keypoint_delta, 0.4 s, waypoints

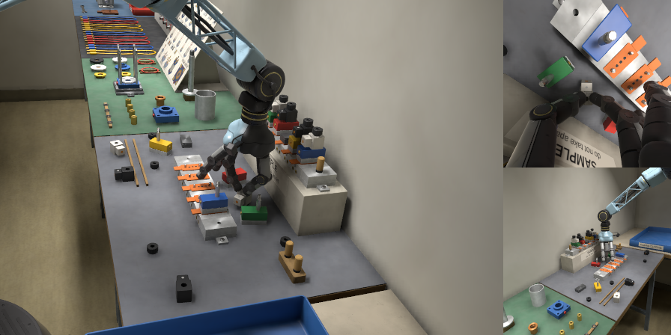R 35 622 1064, -5 100 3, -85 -6 52, 5, tips 0 -14 176, 30 105 172, 0 14 179, -30 102 173. Camera 681, 4 47 88, 100 -9 0

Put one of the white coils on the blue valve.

R483430480495500502507501502t500514493i500493503m500475488r500495503
